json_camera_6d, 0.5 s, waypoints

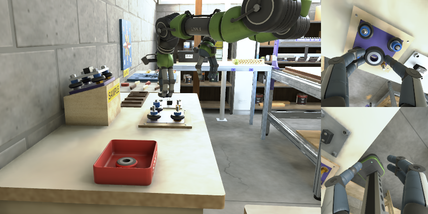R 209 -142 1261, 1 97 24, 75 -16 64, 58, tips 0 -38 145, 12 37 146, -12 37 147. L 16 -55 1003, 1 98 20, -25 -19 95, 41, tips 0 30 144, 12 -28 146, -12 -28 147. Base. Camera 291, 0 -97 -24
{"right": {"position": [0.209, -0.142, 1.261], "rotation": [-0.663, -0.176, 0.728, 0.749, -0.163, 0.642], "gripper": 0.058, "thumb": [0.000, -0.038, 0.145], "index": [0.012, 0.037, 0.146], "middle": [-0.012, 0.037, 0.147]}, "left": {"position": [0.016, -0.055, 1.003], "rotation": [-0.967, 0.058, -0.248, -0.254, -0.192, 0.948], "gripper": 0.041, "thumb": [0.000, 0.030, 0.144], "index": [0.012, -0.028, 0.146], "middle": [-0.012, -0.028, 0.147]}, "base": [0.000, 0.000, 0.000]}

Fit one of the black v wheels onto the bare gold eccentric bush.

{"right": {"position": [0.209, -0.142, 1.261], "rotation": [-0.663, -0.176, 0.728, 0.749, -0.164, 0.642], "gripper": 0.058, "thumb": [0.000, -0.038, 0.146], "index": [0.012, 0.037, 0.147], "middle": [-0.012, 0.037, 0.147]}, "left": {"position": [0.068, -0.053, 1.059], "rotation": [-0.994, 0.033, -0.106, -0.111, -0.198, 0.974], "gripper": 0.026, "thumb": [0.000, 0.008, 0.137], "index": [0.012, -0.010, 0.141], "middle": [-0.012, -0.010, 0.142]}, "base": [0.000, 0.000, 0.000]}
